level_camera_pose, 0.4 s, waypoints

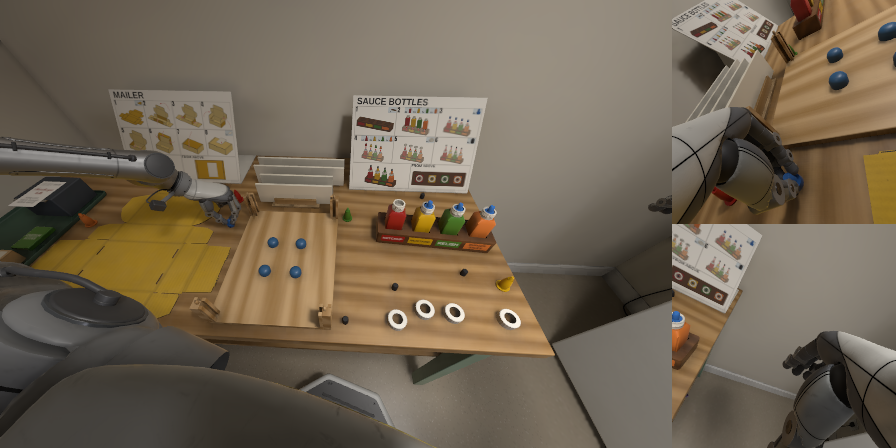R 574 282 234, 0 100 0, 33 0 94, 104, tips 9 -10 133, 25 112 135, 6 113 135, -11 113 131. L -329 501 461, 0 100 0, -90 0 -45, 4, tips 17 -40 134, 26 -60 135, 7 -60 136, -11 -44 68. Base. Camera 530, 0 75 66, 100 0 0
R643571309500600500533500594104t500500500i500500500m500500500r500500500 L418625365500600500410500455004t500500500i500500500m500500500r500500500 B500500500

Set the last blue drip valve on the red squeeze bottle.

R644571308500600500533500594104 L419610365499600499410499456000t501493498i499503499m500503499r500500496
